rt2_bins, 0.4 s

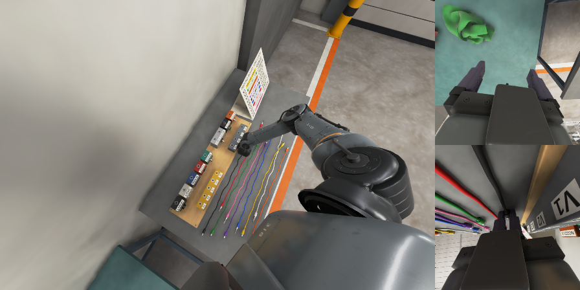R 329 -477 18, 19 -60 -77, 95 30 0, 13. L 166 626 222, 0 0 -100, 0 -100 0, 94. Base. Head -45 68. Camera 200 -40 975, 26 -26 -93, -71 -71 0

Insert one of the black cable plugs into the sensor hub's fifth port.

0 128 129 148 134 129 125 255 128 128 128 128 128 128 0 128 128 128 128 128
